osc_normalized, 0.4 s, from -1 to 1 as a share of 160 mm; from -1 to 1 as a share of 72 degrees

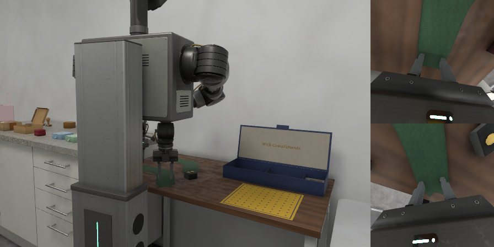R 284 16 33, 0 -1 -100, 48 -88 0, 40. L 445 263 33, -1 0 -100, -100 8 1, 40. Base. Camera -773 -544 420, 91 40 -12, 41 -91 2

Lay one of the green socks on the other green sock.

[-0.002, -0.003, -0.053, 0.000, 0.000, 0.000, 0.27, -0.003, -0.004, -0.051, 0.000, 0.000, 0.000, 0.28, 0.000, 0.000, 0.000]
